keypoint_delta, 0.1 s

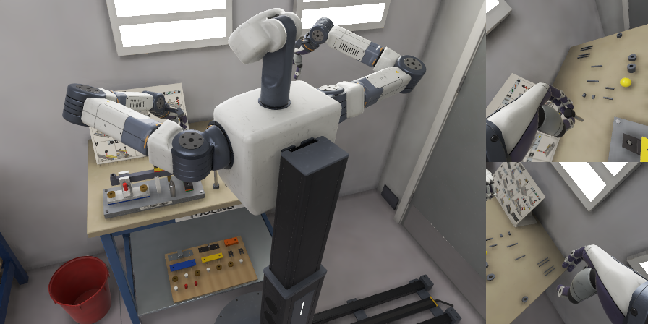R 201 630 1331, 0 100 1, -68 0 73, 36, tips 15 21 124, 24 72 125, 6 72 125, -10 40 66, -22 39 59. L -242 826 1188, 2 100 1, -45 2 -89, 12, tips 15 -34 124, 24 -62 125, 5 -60 124, -10 -43 56, -22 -42 51. Base. Camera 1015, 1 63 77, 100 -2 0

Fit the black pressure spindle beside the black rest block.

R500500500503499497497499504t500499500m500500500l500500500 L511471455508500509497500487t503479492i497514495m500507497r500500500l500500500 B500500500
